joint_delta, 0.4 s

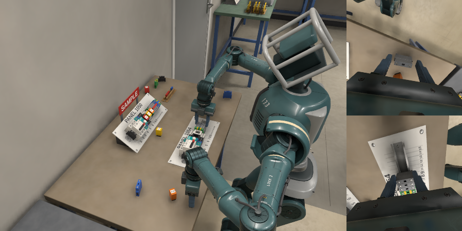R joints 93 32 -100 113 -91 82 -9, 392 -86 53, 1 0 -100, -100 0 -1, 43. L joints 110 89 -120 134 -96 83 -125, 297 341 45, -1 0 -100, -16 99 0, 64. Torso joints 399. Base. Camera 137 962 915, 29 -74 -61, -93 -37 1

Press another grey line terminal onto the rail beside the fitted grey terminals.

R486498491494486490499489 L500498500498501500500500 B500500500
